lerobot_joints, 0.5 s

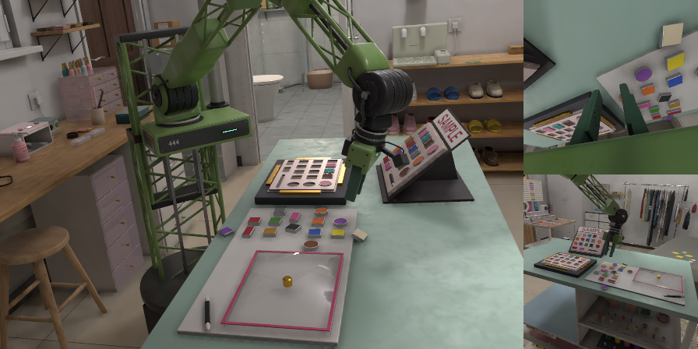R joints -9 55 75 -7 66 -25, 959 110 49, -25 -16 -95, 61 -79 -3, 30. Torso joints 648. Base. Camera 1817 -479 495, -86 38 -34, 43 90 -10
{"j1.pos": -8.8, "j2.pos": 54.6, "j3.pos": 75.5, "j4.pos": -7.4, "j5.pos": 66.1, "j6.pos": -24.9, "grip.pos": 29, "t1.pos": 648.2, "forward.pos": 0.0, "left.pos": 0.0, "turn_left.pos": 0.0}

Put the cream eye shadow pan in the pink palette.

{"j1.pos": -6.4, "j2.pos": 66.0, "j3.pos": 49.2, "j4.pos": -9.4, "j5.pos": 87.1, "j6.pos": -23.5, "grip.pos": 29, "t1.pos": 648.3, "forward.pos": 0.1, "left.pos": 0.0, "turn_left.pos": 0.0}
